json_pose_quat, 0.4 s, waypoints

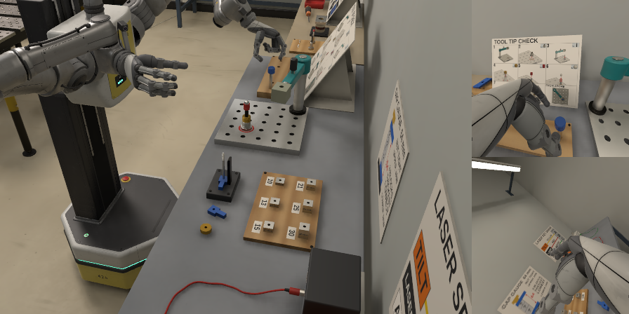R 493 -405 1188, 99 13 -3, 13 -99 8, 104, tips 9 -10 133, 25 112 135, 7 113 135, -11 113 131. L 626 179 986, 23 -45 -86, -90 -45 0, 37, tips 13 -14 127, 16 -88 128, 7 -47 80, -11 -44 71. Base. Camera 844 -1266 1621, -19 78 -60, 97 24 0
{"right": {"position": [0.493, -0.405, 1.188], "rotation": [0.017, -0.714, -0.072, -0.696], "gripper": 0.104, "thumb": [0.009, -0.010, 0.133], "index": [0.025, 0.112, 0.135], "middle": [0.007, 0.113, 0.135], "ring": [-0.011, 0.113, 0.131]}, "left": {"position": [0.626, 0.179, 0.986], "rotation": [0.137, 0.820, -0.508, 0.223], "gripper": 0.037, "thumb": [0.013, -0.014, 0.127], "index": [0.016, -0.088, 0.128], "middle": [0.007, -0.047, 0.080], "ring": [-0.011, -0.044, 0.071]}, "base": [0.000, 0.000, 0.000]}

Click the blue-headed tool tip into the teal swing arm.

{"right": {"rotation": [0.017, -0.715, -0.072, -0.696]}, "left": {"position": [0.629, 0.172, 0.974], "gripper": 0.029, "thumb": [0.014, -0.019, 0.122], "index": [0.016, -0.081, 0.123], "middle": [0.007, -0.047, 0.079]}}
